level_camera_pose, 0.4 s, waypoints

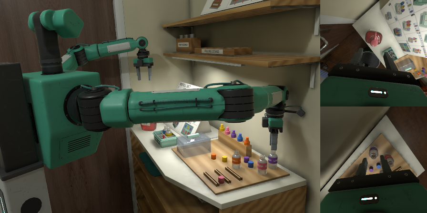R 430 439 975, -1 100 -1, -29 -1 -96, 40. L -107 218 1557, 1 100 0, 90 -1 -44, 64. Base. Camera 1347, -2 25 97, 100 6 0
R607610494499600499471499404040 L473555639501600500590499456064 B500500500

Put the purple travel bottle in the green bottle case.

R607616494
